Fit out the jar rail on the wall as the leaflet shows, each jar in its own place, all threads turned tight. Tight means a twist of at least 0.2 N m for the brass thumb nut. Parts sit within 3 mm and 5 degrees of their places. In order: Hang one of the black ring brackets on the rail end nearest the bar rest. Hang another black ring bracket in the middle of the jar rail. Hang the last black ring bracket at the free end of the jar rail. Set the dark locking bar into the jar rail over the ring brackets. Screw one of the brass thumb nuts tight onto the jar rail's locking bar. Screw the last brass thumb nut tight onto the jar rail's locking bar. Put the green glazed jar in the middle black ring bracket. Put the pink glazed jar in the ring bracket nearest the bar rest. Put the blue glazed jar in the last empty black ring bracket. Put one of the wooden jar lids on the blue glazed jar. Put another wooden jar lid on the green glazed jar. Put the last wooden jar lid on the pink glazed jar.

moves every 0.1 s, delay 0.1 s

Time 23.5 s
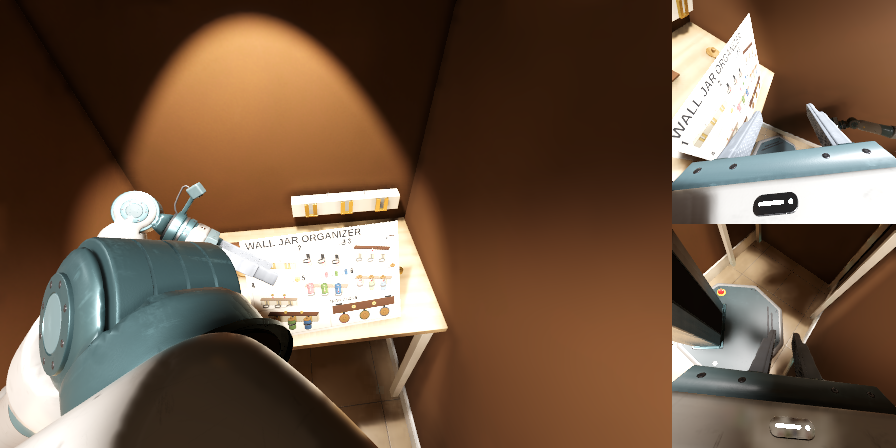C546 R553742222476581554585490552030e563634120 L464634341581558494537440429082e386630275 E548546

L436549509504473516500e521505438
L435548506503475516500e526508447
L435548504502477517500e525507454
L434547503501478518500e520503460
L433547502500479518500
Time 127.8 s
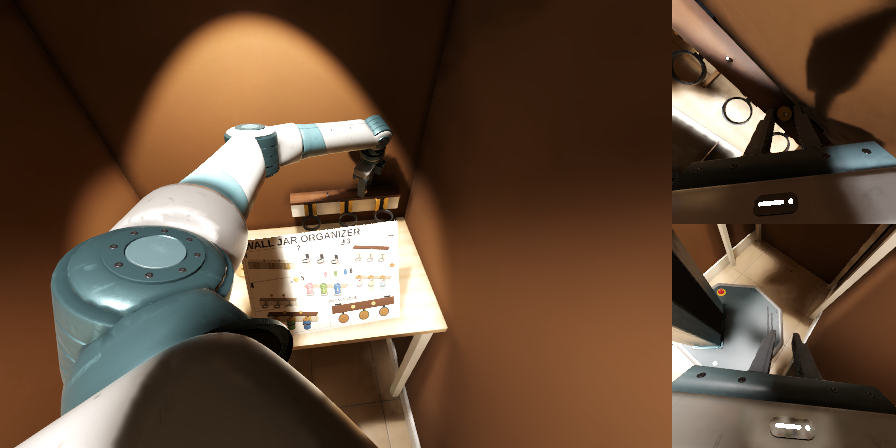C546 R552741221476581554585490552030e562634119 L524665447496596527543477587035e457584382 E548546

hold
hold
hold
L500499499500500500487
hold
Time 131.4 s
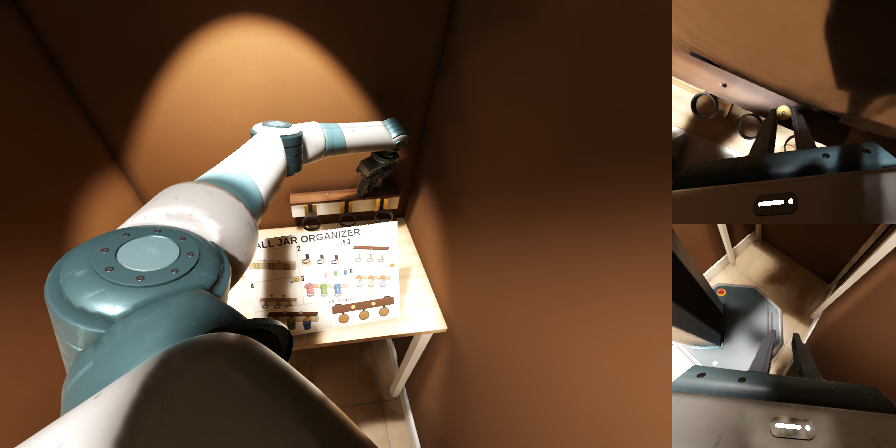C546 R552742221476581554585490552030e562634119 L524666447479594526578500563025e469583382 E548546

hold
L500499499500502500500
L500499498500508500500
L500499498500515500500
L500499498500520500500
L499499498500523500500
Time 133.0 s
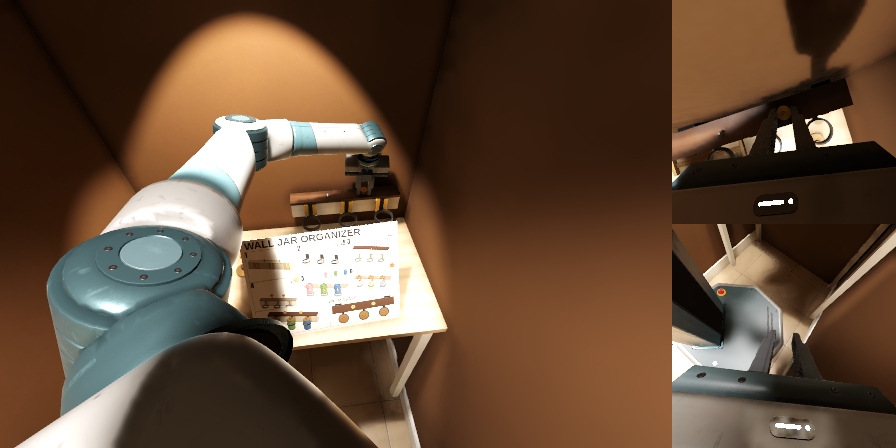C546 R553742222476581554585490552030e563634119 L524666447503594533600500491024e452580382 E548546

L499498499500525500500
L499498499500525501500
L499498499500525501500
L499498499500524501500
L500498499501517500500
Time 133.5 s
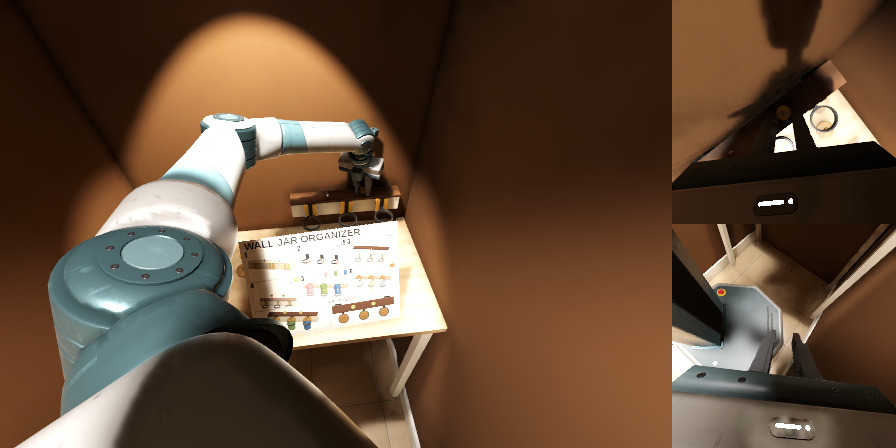C546 R553742221476581554585490552030e563634119 L524666447514595530591500458025e446579382 E548546

hold
hold
hold
hold
hold
L499498498500501500511
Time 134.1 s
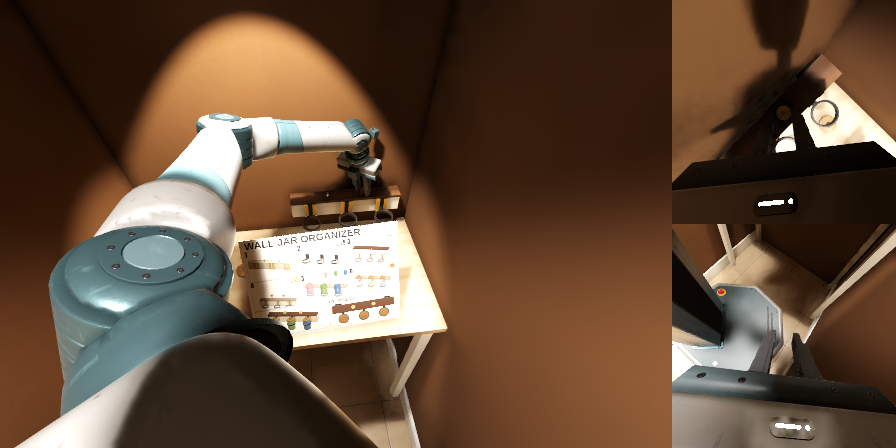C546 R553742221476581554585490552030e563634119 L524666447517594529586500449024e445579381 E548546

hold
hold
L500499499
L500499499
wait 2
L499493496
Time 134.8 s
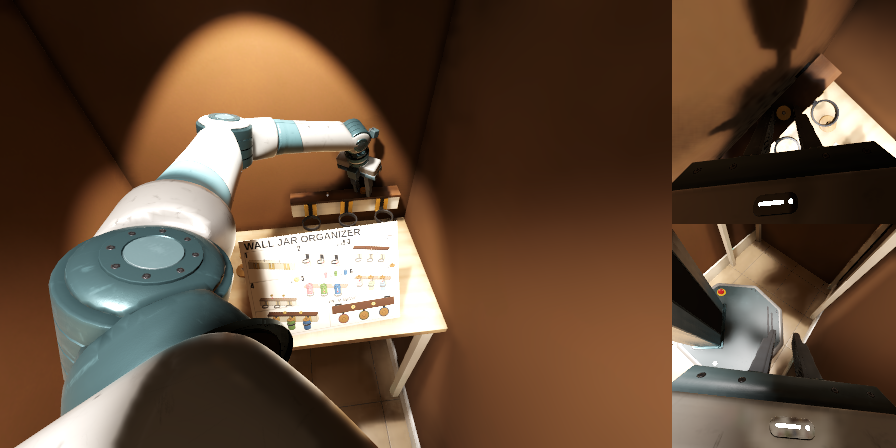C546 R552742221476581554585490552030e563634119 L524665447517594528585500448035e444579381 E548546

L497486494
L495475492
L495469490
L495474491
hold
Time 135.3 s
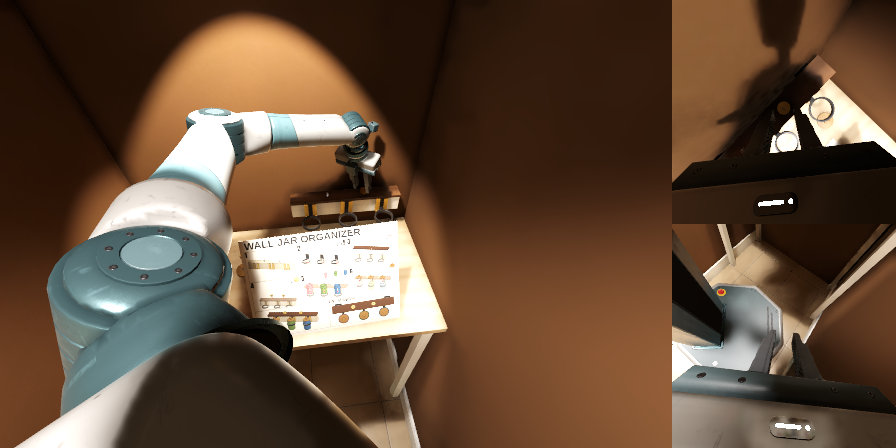C546 R552742221476581554585490552030e563634119 L522658445517594529586500448035e441576381 E548546

L499493497
hold
hold
hold
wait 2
Le501512498
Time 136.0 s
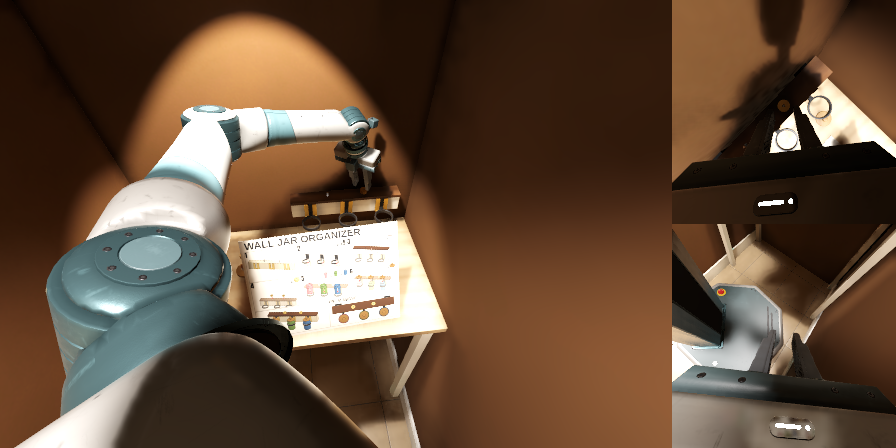C546 R553742221476581554585490552030e563634119 L522656444517594528585500448035e439575381 E548546

Le501517497
Le501524495
Le501525494
Le502525494
Le503525494
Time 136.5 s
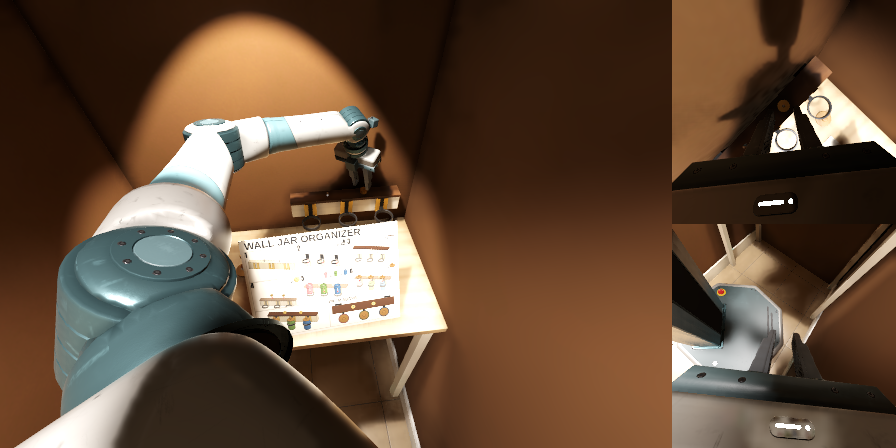C546 R553742221476581554585490552030e563634119 L522656444517594528585500448035e439581380 E548546

Le504525493
Le506526493
Le507527492
Le508527492
Le509528491
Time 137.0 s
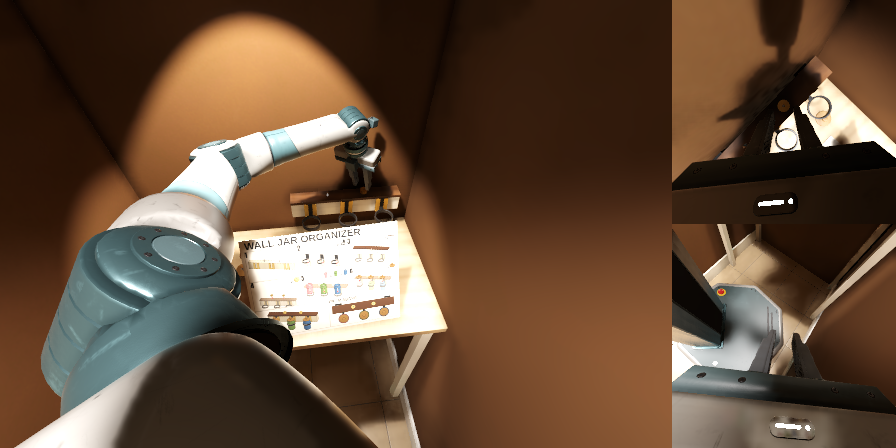C546 R553742221476581554585490552030e563634119 L522656444517594528585500448035e440591377 E548546

Le511529490
Le513530489
Le514529489
Le515527489
hold
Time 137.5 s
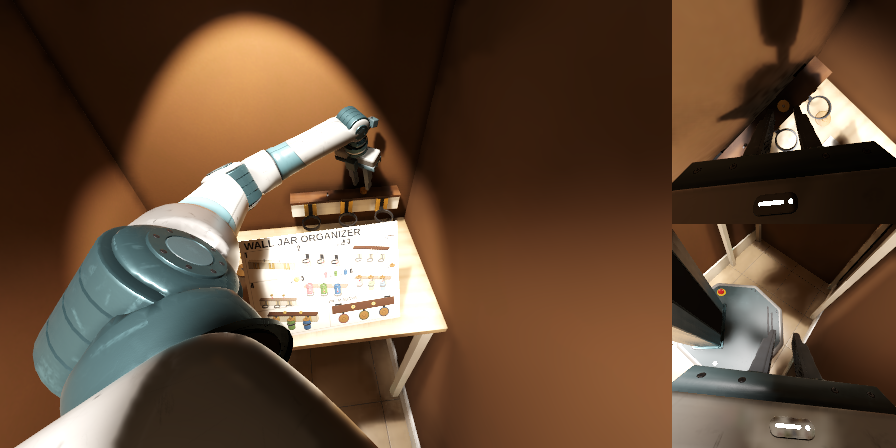C546 R553742222476581554585490552030e563634119 L522656444517594528585500448035e444602373 E548546

hold
hold
hold
hold
L489489495500497500500
L477480491500492500500
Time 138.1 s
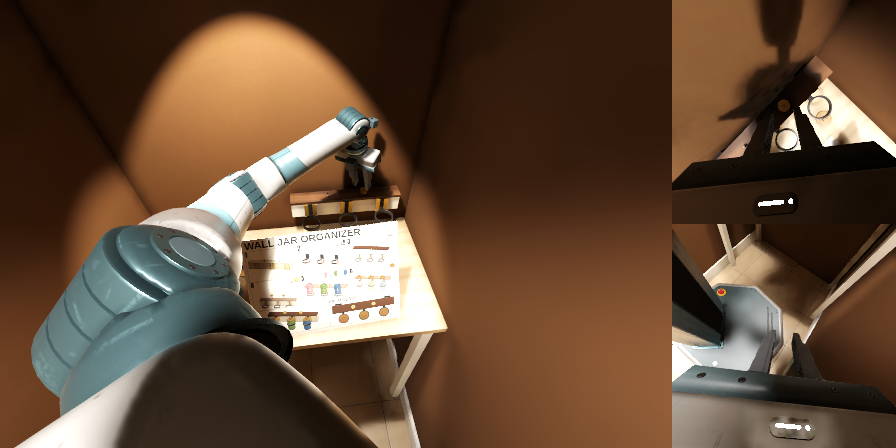C546 R553742221476581554585490552030e563634119 L522656444517594528585500448035e446606371 E548546

L460471487500487500500
L447469483500484500500
L439470481499481500500
L434474480499479500500
L432480480499477501500
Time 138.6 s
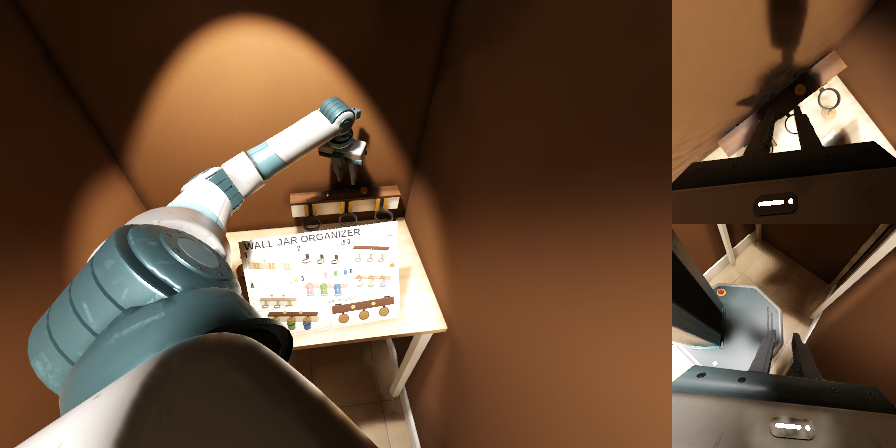C546 R552742222476581554585490552030e563634119 L507647440512594531593500463035e432603370 E548546

L430485480499476501500e447481484
L430490479498476501500
L430494479498475500503
L432499479499475500500
L434503480499475500500
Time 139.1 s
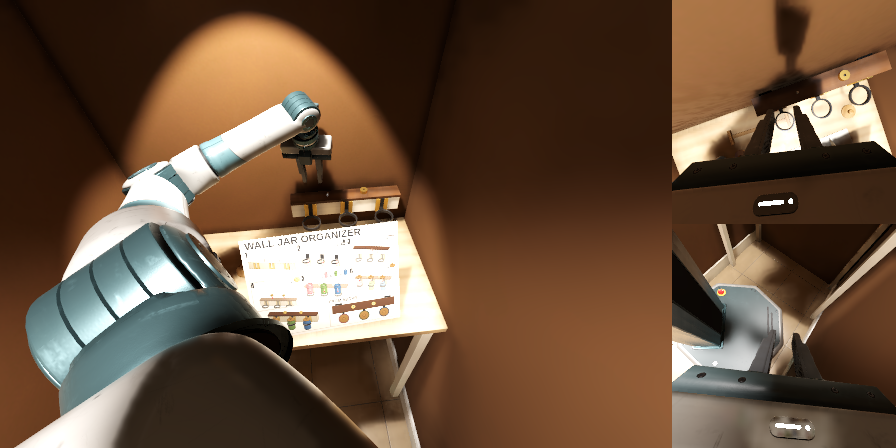C546 R553742222476581554585490552030e563634119 L479641432502595532600500495038e410595363 E548546

L436507480499475501500
L437509480499475501500
L437512479499475501500
L437513479499474501500
L438516478499474500500
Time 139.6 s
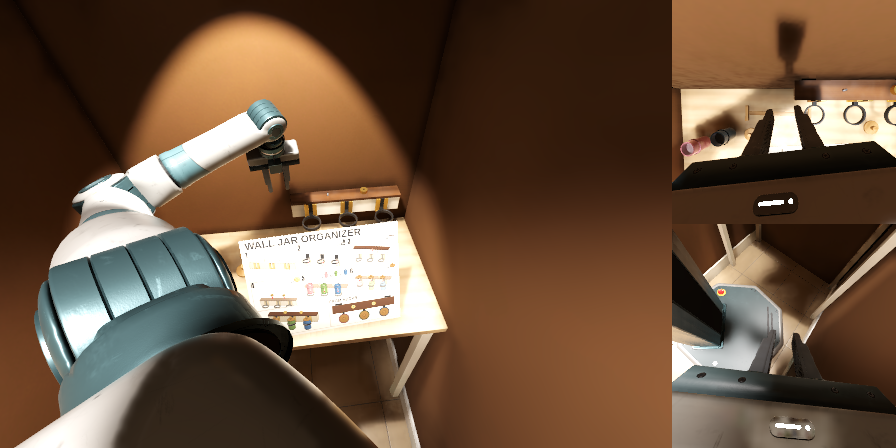C546 R553742222476581554585490552030e563634119 L454644425492595530596499528038e396596352 E548546

L440517478499474500500
L441520476499474501500e482517466
L442521475499474501503e479509467
L443523474499475501500e481509467
L445523473499475500500e485515465
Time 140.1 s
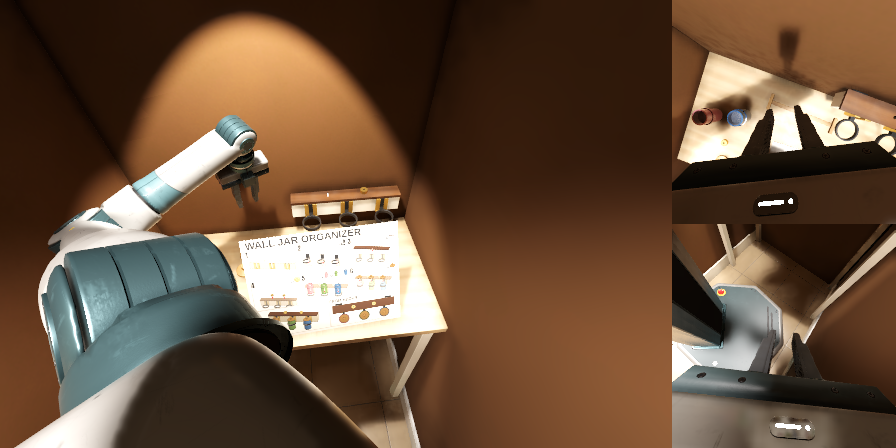C546 R553742222476581554585490552030e563634119 L431651417483595524580499560041e388604338 E548546

L447525471499475500500e489519464
L448527469500475500500e491520463
L451529466500475501500
L453531463500475501500
L458534459500475500500
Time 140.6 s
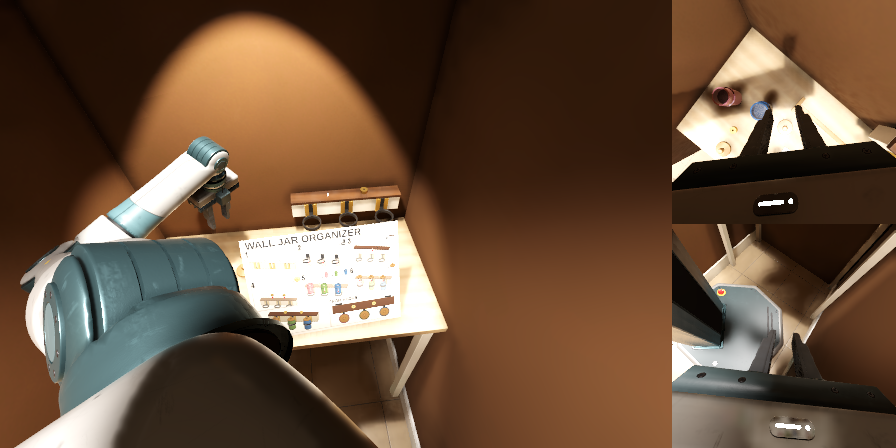C546 R553742222476581554585490552030e563634119 L410662406476596516555499583041e383611323 E548546

L463536455500475500500
L469539450500475500500e502524454
L476540445499475500500e504524452
L485541442499476500500e507525451
L493541441500477500500
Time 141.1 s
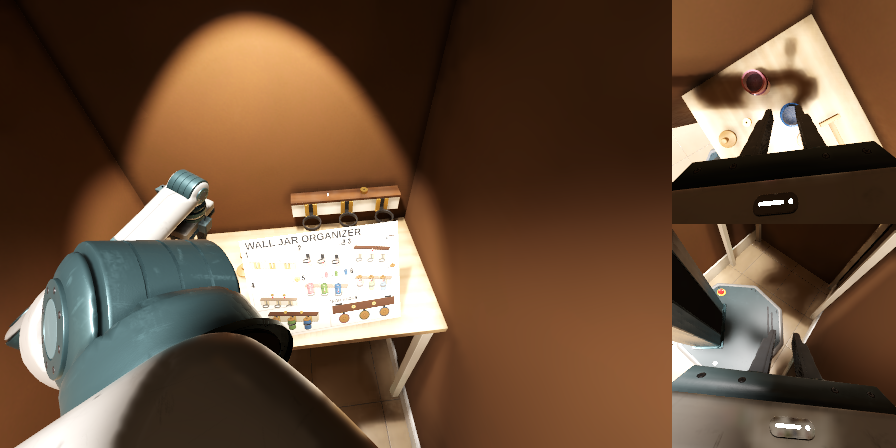C546 R553742222476581554585490552030e563634120 L395677389473596507523500597041e383621305 E548546

L501539441500479500500
L506536444500481500500
L510531452500485500500
L510525462500488500500
L508516476
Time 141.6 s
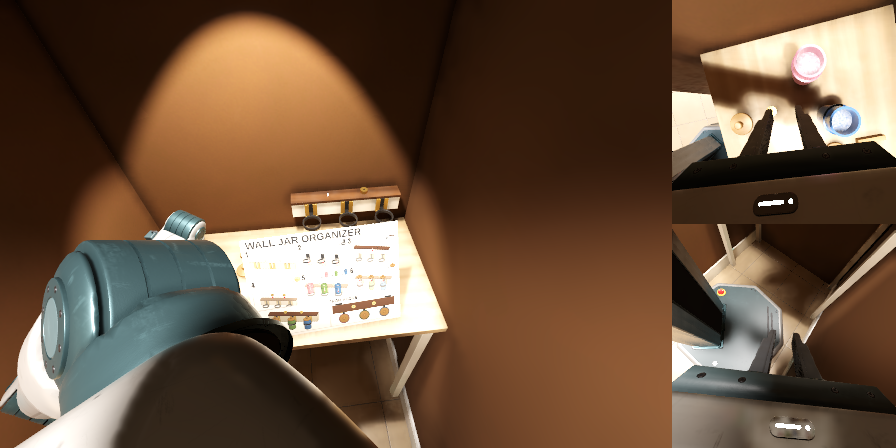C546 R553742222476581554585490552030e563634120 L394692366472596499495499600041e389632286 E548546

hold
hold
hold
hold
hold
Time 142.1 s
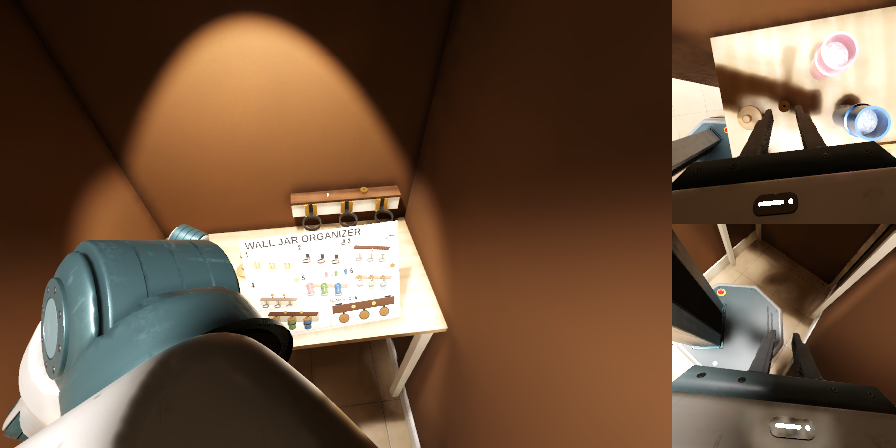C546 R553742222476581554585490552030e563634120 L396697360472596497489499599041e391634281 E548546

hold
hold
L501500500
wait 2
L498510500
L495519500e501501500
L493526500
L492526500
L493523499500500500500
